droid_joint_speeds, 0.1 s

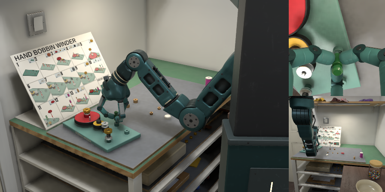R joints -70 27 110 12 -95 165, 222 448 50, 4 6 -100, -1 -100 -6, 9, tips 0 -12 135, 11 7 135, -11 7 135. Torso joints 614. Base. Camera -954 266 664, 91 6 -40, 6 -100 -2

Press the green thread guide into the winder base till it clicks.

[-0.01, -0.03, -0.07, -0.01, 0.09, -0.01, 1.00, 0.000, 0.016, -0.006, -0.010, -0.010, -0.012, 0.000, -0.010, -0.011, -0.001, 0.000, 0.000, 0.00]
